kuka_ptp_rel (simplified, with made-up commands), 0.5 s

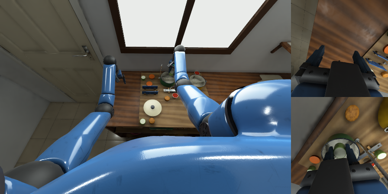R joints 20 47 51 0 -99 32, 656 -422 100, 0 0 -100, -78 -62 0, 39. L joints -14 40 70 0 -110 14, 634 74 126, 0 0 -100, 0 -100 0, 94. Torso joints 665. Base. Camera 94 -17 774, 48 -13 -87, -25 -97 0

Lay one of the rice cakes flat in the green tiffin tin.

R: PTP_REL {A1 -0.16, A2 -0.15, A3 -7.71, A4 -0.47, A5 8.27, A6 0.12}
R: GRIP(39.0)
L: PTP_REL {A1 0.00, A2 -0.04, A3 0.10, A4 0.00, A5 -0.04, A6 0.00}
